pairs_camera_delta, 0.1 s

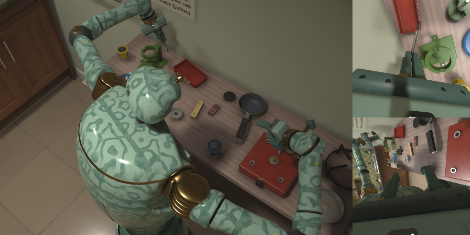R 303 41 1251, -42 -20 88, 61 65 44, 56. L -62 -360 1678, 40 53 75, -89 42 18, 4. Base. Camera 1308, -4 -59 -81

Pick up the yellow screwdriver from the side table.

R: position x=+0 y=+0 z=+0 | L: position x=+16 y=+23 z=-22 rotation rx=+3.7 ry=+5.6 rz=+7.0 grip=-4 | base forward=+0 left=+0 turn_left=+0.0
